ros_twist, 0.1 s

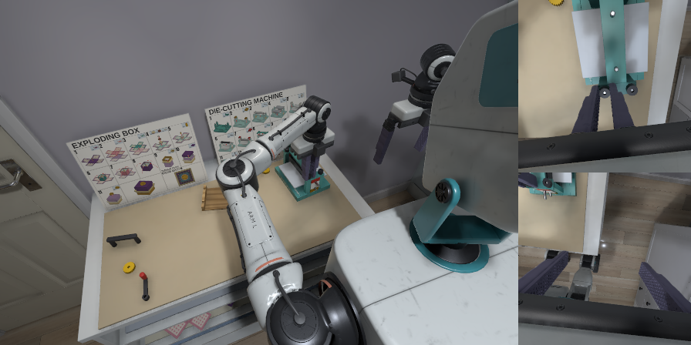R 380 -220 256, 0 0 -100, 2 -100 0, 128. L 505 -11 118, 0 0 -100, 17 -99 0, 18. Base. Camera -36 302 784, 67 -17 -73, -31 -95 -6

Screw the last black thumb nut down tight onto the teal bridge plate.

right_twist: {linear: {x: 0.000, y: 0.000, z: 0.000}, angular: {x: 0.00, y: 0.00, z: 0.00}}
right_gripper: {position: 0.128}
left_twist: {linear: {x: 0.000, y: 0.000, z: 0.000}, angular: {x: 0.01, y: 0.01, z: -1.95}}
left_gripper: {position: 0.000}
cmd_vel: {linear: {x: 0.000, y: 0.000}, angular: {z: 0.00}}
